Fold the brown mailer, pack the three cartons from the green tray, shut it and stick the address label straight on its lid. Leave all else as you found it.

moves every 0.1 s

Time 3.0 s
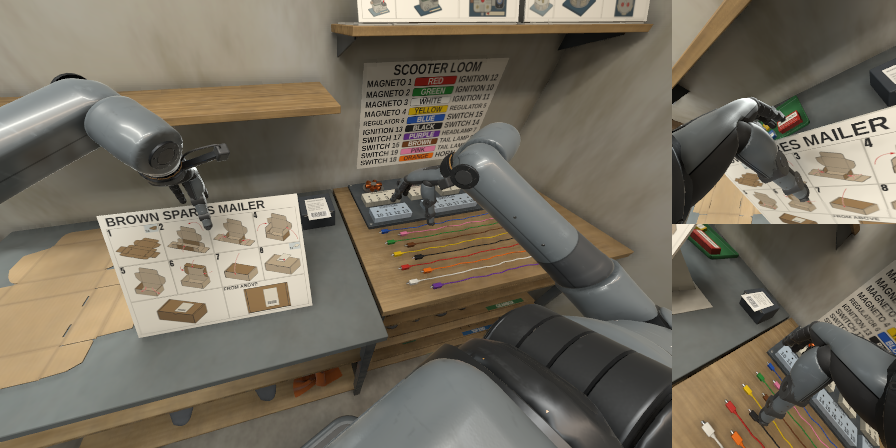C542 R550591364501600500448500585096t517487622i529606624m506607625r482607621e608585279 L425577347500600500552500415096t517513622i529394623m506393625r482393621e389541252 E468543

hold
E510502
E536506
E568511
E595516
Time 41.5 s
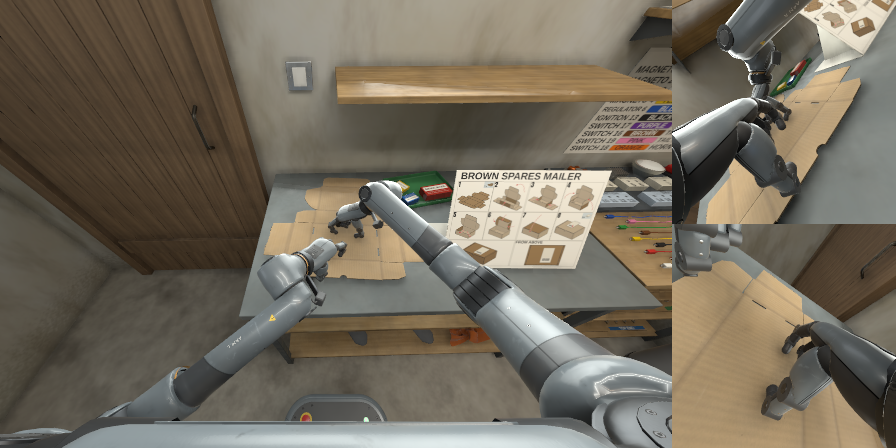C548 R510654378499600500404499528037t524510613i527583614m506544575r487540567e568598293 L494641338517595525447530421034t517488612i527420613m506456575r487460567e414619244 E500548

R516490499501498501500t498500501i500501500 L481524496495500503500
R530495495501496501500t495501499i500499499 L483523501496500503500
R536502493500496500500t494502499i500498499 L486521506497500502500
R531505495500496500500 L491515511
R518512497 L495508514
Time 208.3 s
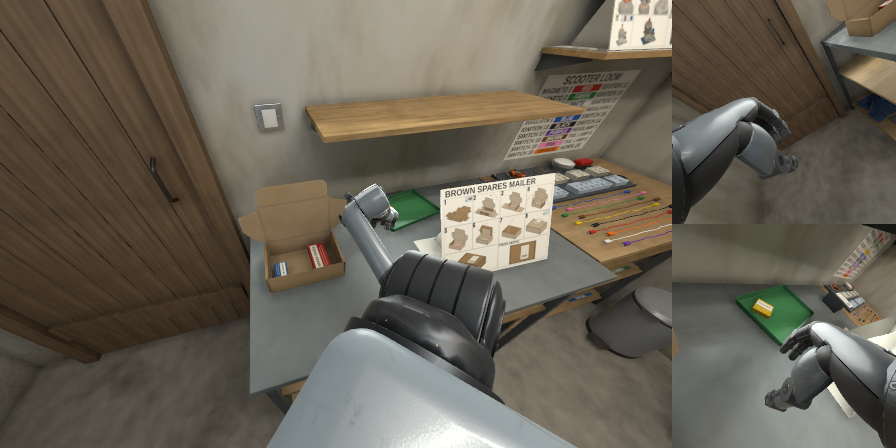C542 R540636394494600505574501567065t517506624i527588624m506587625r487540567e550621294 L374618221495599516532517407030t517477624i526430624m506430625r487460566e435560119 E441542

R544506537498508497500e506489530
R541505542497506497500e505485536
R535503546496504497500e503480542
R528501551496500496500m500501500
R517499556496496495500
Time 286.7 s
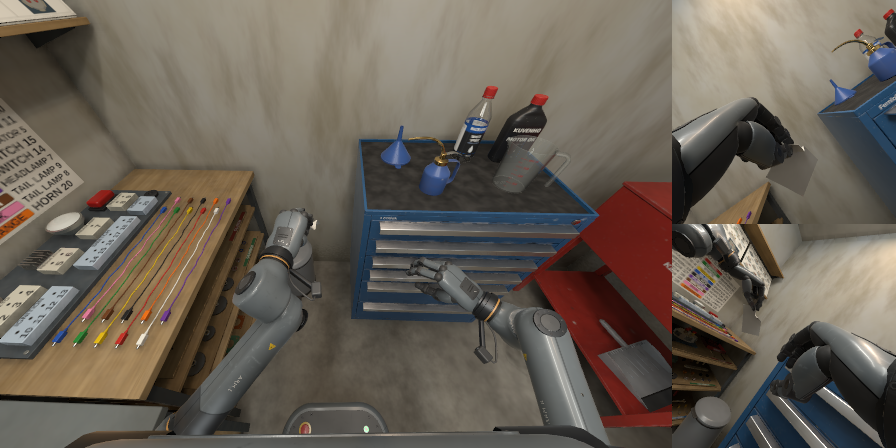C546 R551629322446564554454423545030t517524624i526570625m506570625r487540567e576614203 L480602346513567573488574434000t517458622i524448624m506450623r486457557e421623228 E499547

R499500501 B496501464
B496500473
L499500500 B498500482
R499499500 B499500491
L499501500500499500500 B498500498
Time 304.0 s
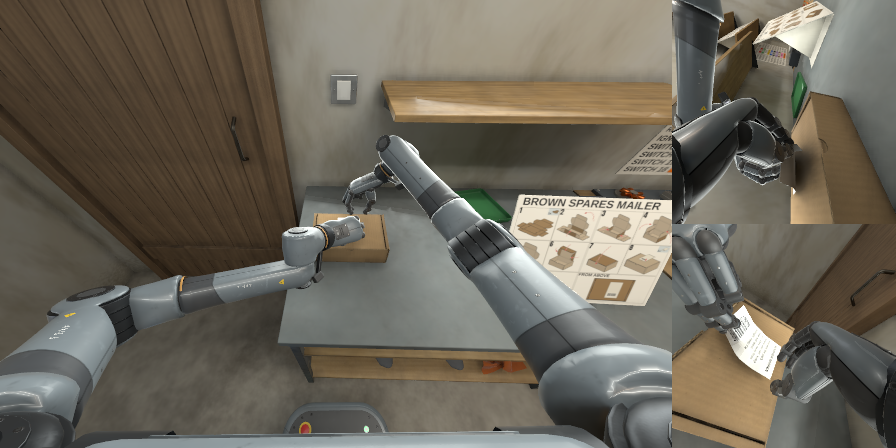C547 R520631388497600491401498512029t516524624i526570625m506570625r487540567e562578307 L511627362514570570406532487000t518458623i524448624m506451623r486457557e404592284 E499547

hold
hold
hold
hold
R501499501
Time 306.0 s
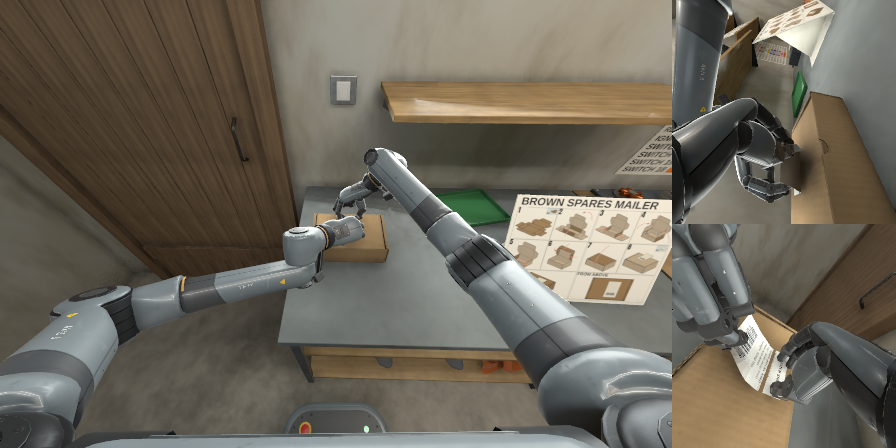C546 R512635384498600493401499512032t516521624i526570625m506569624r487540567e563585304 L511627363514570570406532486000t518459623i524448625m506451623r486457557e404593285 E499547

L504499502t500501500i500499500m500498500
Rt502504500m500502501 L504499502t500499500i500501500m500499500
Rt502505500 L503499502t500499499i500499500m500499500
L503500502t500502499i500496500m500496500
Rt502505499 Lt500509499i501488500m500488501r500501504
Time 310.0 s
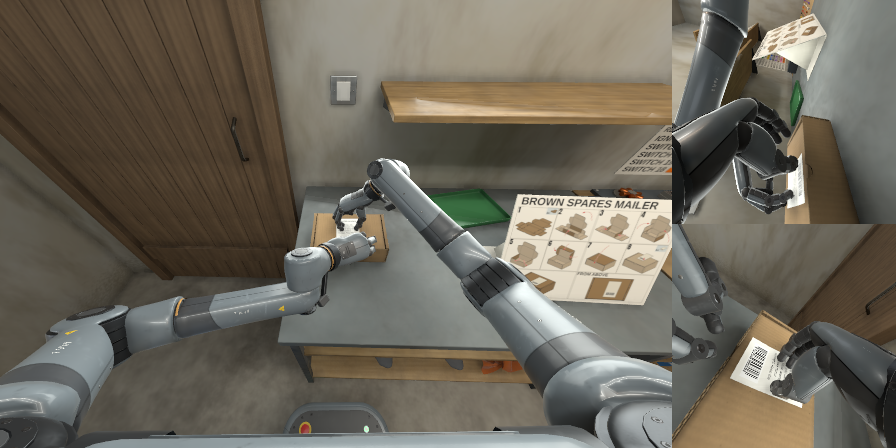C546 R511635375498600493401499512030t516523624i526570625m506569624r487540567e570593298 L514627347514570570406532486030t517476624i526429625m506430624r487460567e403598279 E499547

hold
hold
Rm500504502
Rt503503500
L500502503
Rt504503500 L500503504
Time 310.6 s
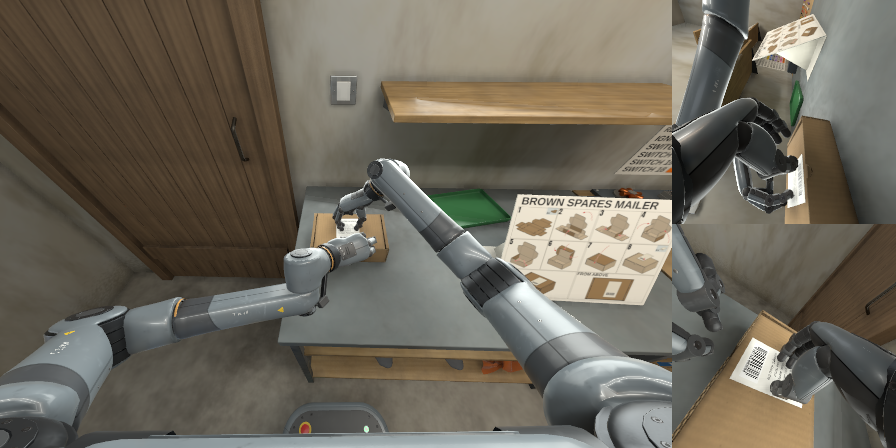C546 R511635375498600493401498512030t516523624i526570625m506569624r487540567e570593298 L514627347514570570406532486030t517476624i526429625m506430624r487460567e402598279 E499547

Rm500505502 L500503504
hold
L500502503
hold
L499501502t500502500i500499500m500498500
R500509499m500505502 L488499500498496495500t500508500i501493500m500493500e492504487
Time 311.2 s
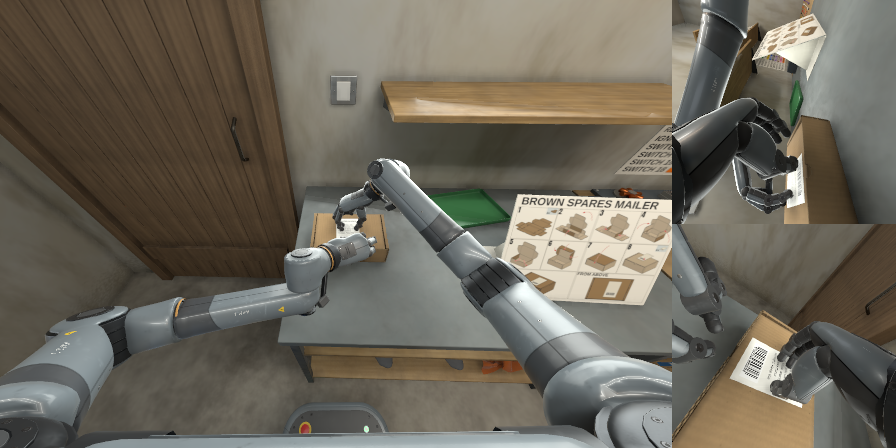C546 R511635375497600493401498512030t517524624i526570625m506570624r487540567e570593298 L513627347514570570407533486033t517478624i526429625m506429624r487460567e402598279 E499547

R500501498 L474496497496490488500t500513500i501488500m500487500e485512467
R499495490m500505502 L466494495495487484500t500512500i501488500m500488500e485518454
R498492480t500500499e515507490 L464493493495486484500
R499494474t497498500m500499500 L465492491495486484500
R499500473m500496499 L466492491495486484500
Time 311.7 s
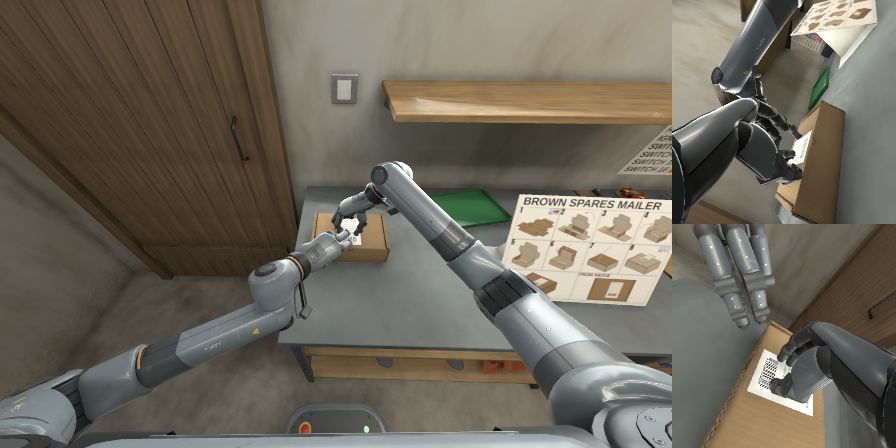C546 R511633366497600492401498513031t518525623i526570625m506574626r487540567e576596293 L496623343519572566426555461059t517491624i527416625m506415624r487460567e396605256 E499547

R498507481m500496498 L466494493495486484500
R498512490 L465494494495486484500
R499513496 L464494494495486484500
R500511499 L465494493495486484500
R501512499 L466495493495486484500
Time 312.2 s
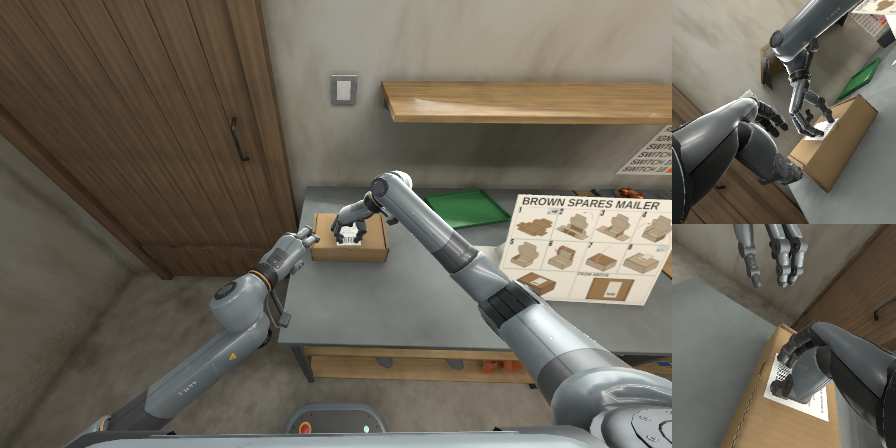C546 R510636362497600493401498513030t516523623i526570625m506570624r487540567e578599290 L477619339524572564457568440059t517491624i527415625m506415624r487460567e398611229 E499547

L466495494495486485500
R501506501m500500501 L476497498497490489500
R501499502t501501500i500498500 L491500501
R501494509t501505500i500495500m500496501
R501490518i499494500m500494500
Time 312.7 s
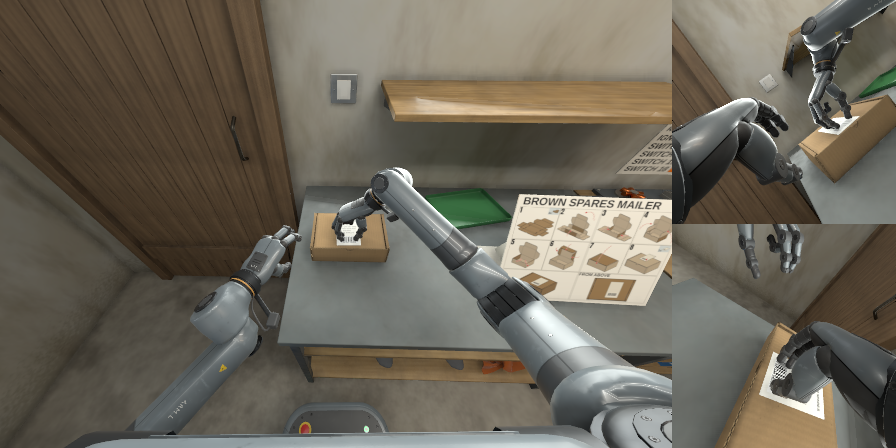C547 R510634364497600492401498512025t517526624i525567625m506568625r487540567e578598290 L469618337526572565473570434059t517491624i527415625m506415624r487460567e404612215 E499547

R500490526t500504500i499494500
R500494532t500504500i499494500m500494500
R500499532t500504500i499494500m500495500
R501502528t500504500i499494500m500495500
R501504519t500504500i499494500m500495500
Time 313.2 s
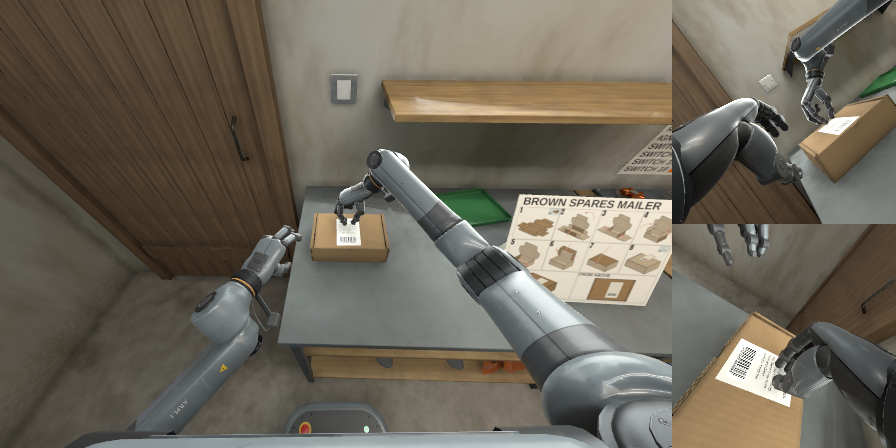C547 R511633379497600491401498512009t517532624i524558625m506559625r487540567e568588300 L470618337526572565473570434059t517491624i527415625m506415624r487460567e404612215 E499547

R500506510t500504500i499493500m500495500 L500500499
R500508504t500504500m500495500
R500509501t500504500i500496499m500494500
R500509500t500505500
R502510500t500505500m500498500
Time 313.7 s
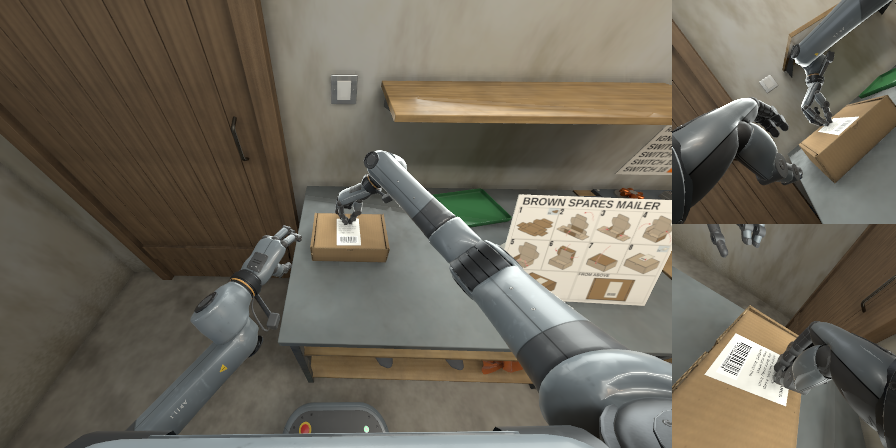C546 R510635382497600492401498512000t517538624i524551625m506551624r487540567e565587303 L470618337526571565473570434059t517491624i527415625m506415624r487460567e404612216 E499547

R504511500t500505500 L501501501499500500500
Rt500507497i500496498m500497499r500500499 L501501502
R503506500t501515494i499491497m500493497r500500497
R502499499t502522490i499487495m500490495
R501495492r500500497
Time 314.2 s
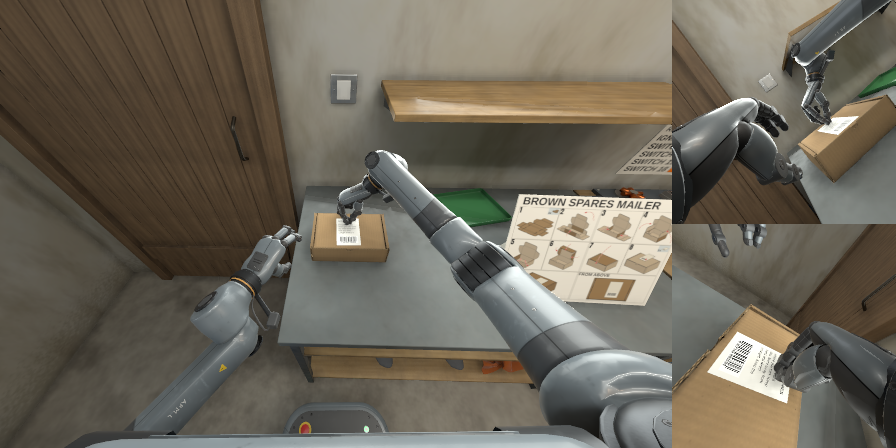C547 R511635380497600492401498512000t516542623i524551625m506548623r487540564e565587302 L470618337526572564473569433059t517491624i527415625m506415624r487460567e404612216 E499547

R500492484r500500497
R500495479r500500497
R500501479t503520491r500500497
R499508485r500500497
R500512493
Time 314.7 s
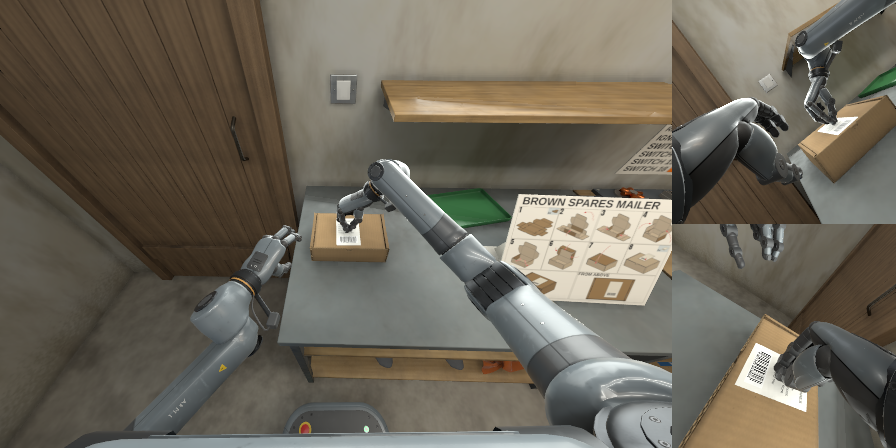C547 R511635372497600492401498513000t516543623i524551625m506547623r487540559e572594296 L469618337526572564473569433059t517491624i527415625m506415624r487460567e404612216 E499547

R500511498r500501498
R500509499t503518492i499489495m500494497r500501498
R500505499t503520491i499488495m500493496
R500499499r500501499
R500495492r500502499
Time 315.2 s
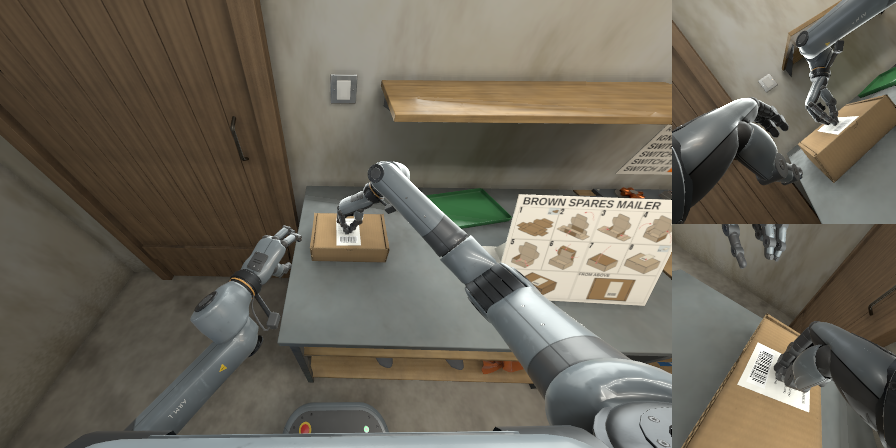C547 R511635371497600492401498512000t516543622i524551625m506547623r487542557e573594295 L469618337526572564473569433059t517491624i527415625m506415624r487460567e404612216 E499547

R500492484
R500495479
R500500479
R499507485
R499512493
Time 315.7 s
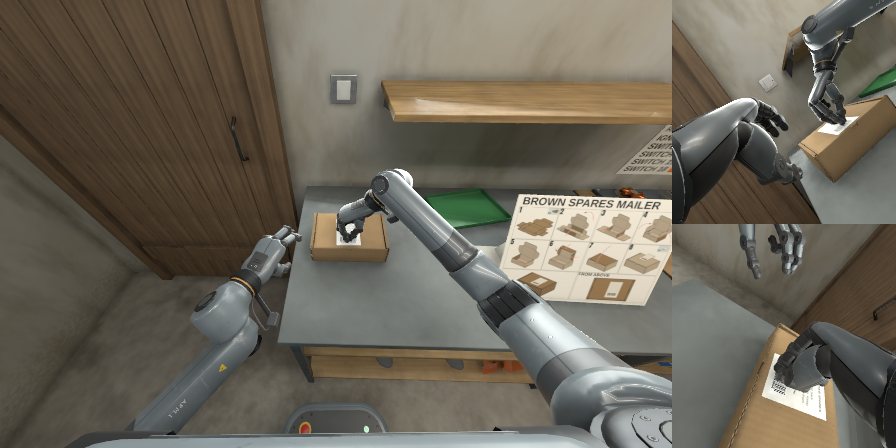C547 R510635362497600492401498513000t516543622i524551625m506547623r486543556e578599289 L469618337526572564473569433059t517491624i527415625m506415624r487460567e404612216 E499547

R500511498
R500509499t503518492i499490495m500494497
R500504499t503520491i499488494m500493496
R500497499i499488495
R500495499i499488495
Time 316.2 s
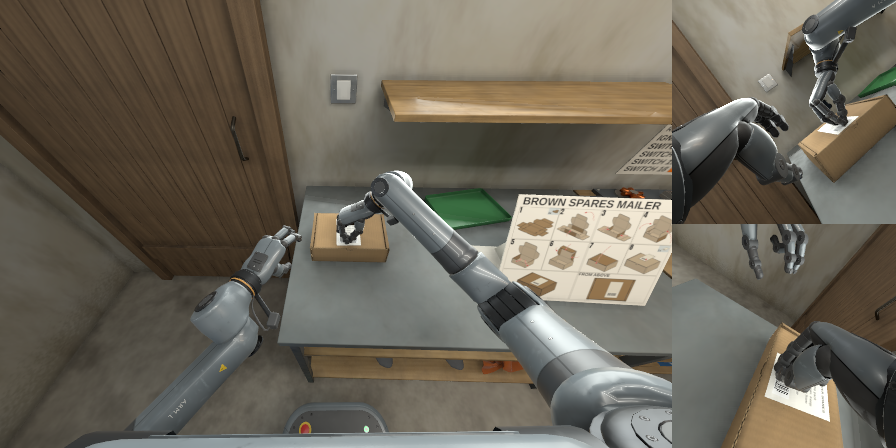C547 R510635361497600492401498512000t516543622i524551625m506547622r486543556e578599288 L469618337526572564473569433059t517491624i527415625m506415624r487460567e404612216 E499547

hold
hold
hold
hold
hold
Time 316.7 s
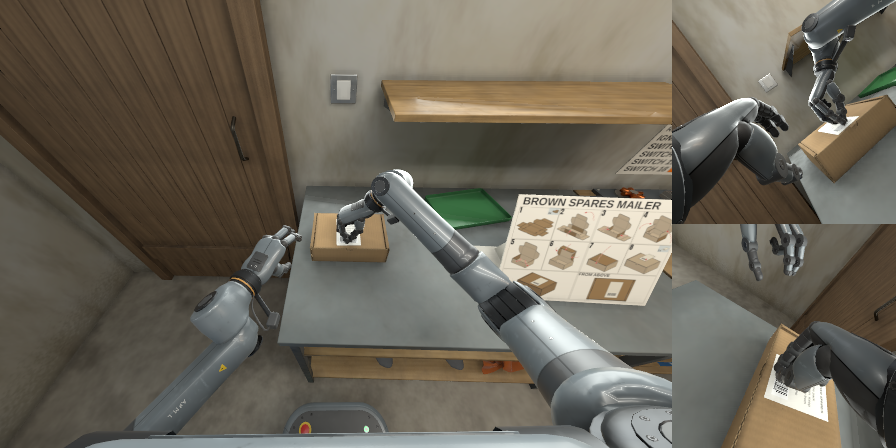C547 R510635361497600492401498512000t516543622i524551625m506547622r486543556e578599289 L469618337526572564473569433059t517491624i527415625m506415624r487460567e404612216 E499547

L500500499
Rt502515494i499491496m500496498r500501499 L500499498
Rt501506497i500496498m500499500r500501498 L501498498
Rt500499500i500499500m500503502r500501499
Rm500502501r500499502 L500500500
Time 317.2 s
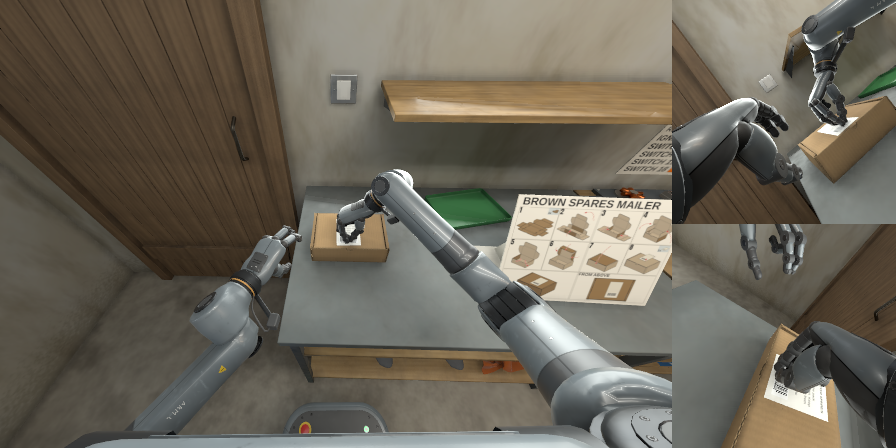C547 R510635361497600492401498512000t517541623i524552625m506549624r486544555e578599289 L470618337526572564473569433059t517491624i527415625m506415624r487460567e404612216 E499547

Rr500498504
R502497499i500499499m500501500
R507486497t500496500i500504500m500507501r500499504
R514476494t500497500m500506501r500499505
R523472490t500491501i501511501m500511501r500498507
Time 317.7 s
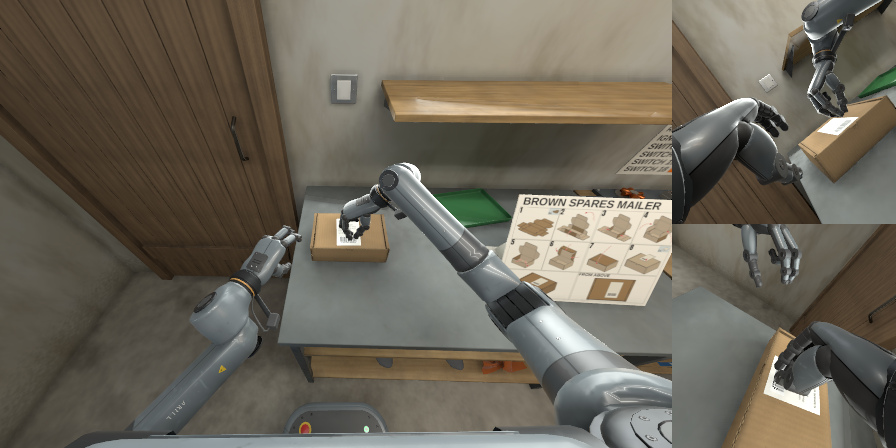C547 R515628359497600492401498512001t516538623i524556625m506555625r487541562e581598288 L470618337526572564473569433059t517491624i527415625m506415624r487460567e404612216 E499547

R531474486t500487500i501514500m500514500r500499505
R537477483t500484500i502516500m500517500r500500503
R540479482t500483500i502517499m500517500
R541480482t500483500i502516499m500517500r500500501
R538482484t500487501i501512500
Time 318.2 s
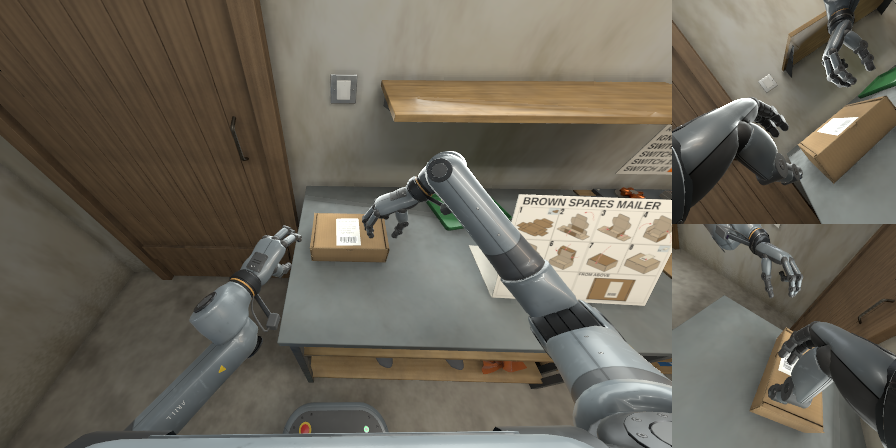C547 R535615350497600492401498513051t516513623i527581625m506581625r487540567e595597280 L470618337526572564473569433059t517491624i527415625m506415624r487460567e403612216 E499547

R523489490t500493500
hold
Rm500501500
hold
hold
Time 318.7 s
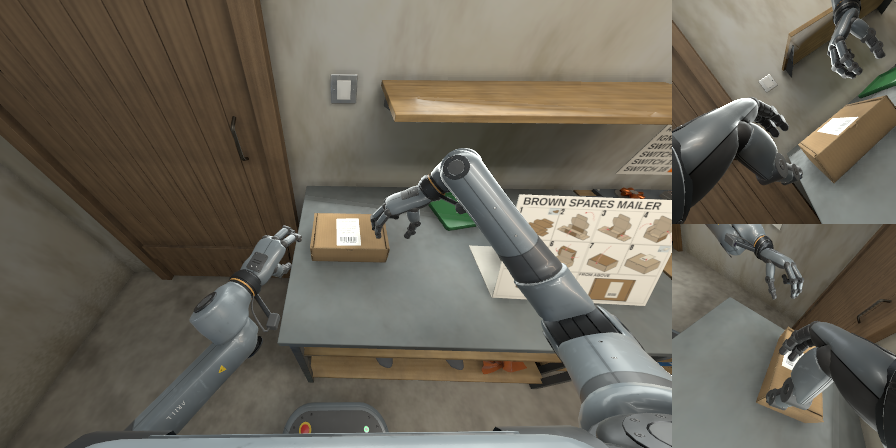C547 R538614349497600492401498513059t516509623i527585625m506585625r487540567e598596277 L470618337526572564473569433059t517491624i527415625m506415624r487460567e404612215 E499547

hold
hold
hold
hold
hold
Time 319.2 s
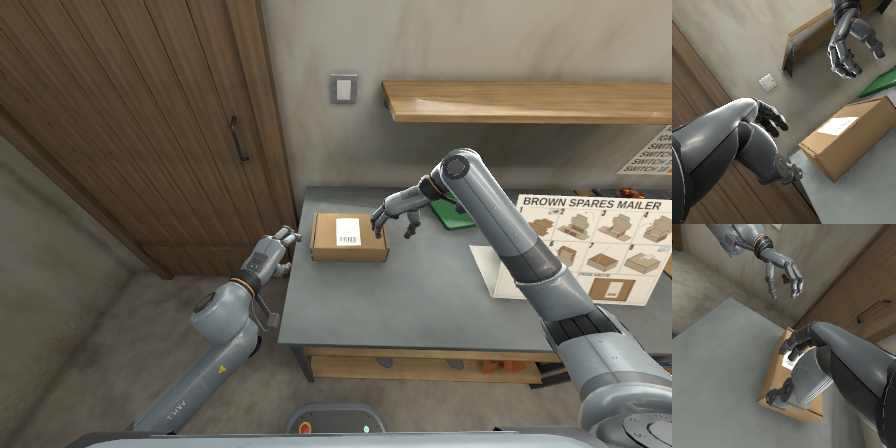C547 R538614349497600492401498513059t516509623i527585625m506585625r487540567e598596277 L470618337526572564473569433059t517491624i527415625m506415624r487460567e404612216 E499547

hold
hold
hold
hold
hold
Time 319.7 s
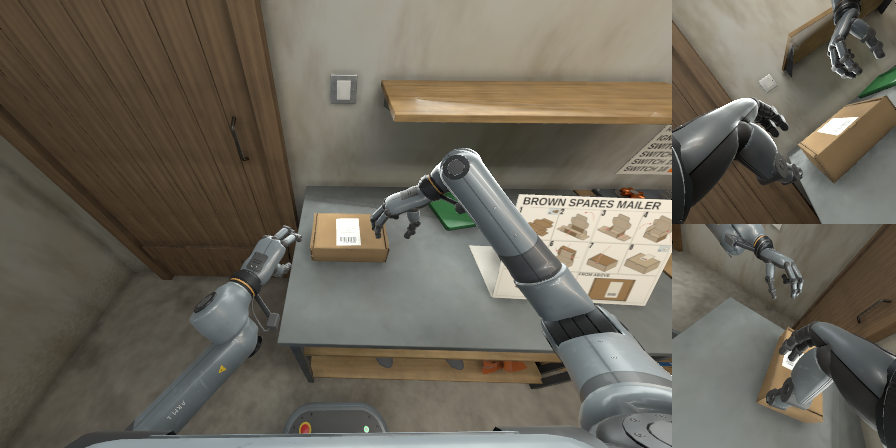C547 R538614349497600492401498513059t516509623i527585625m506585625r487540567e598596277 L470618337526572564473569433059t517491624i527415625m506415624r487460567e403612216 E499547

done
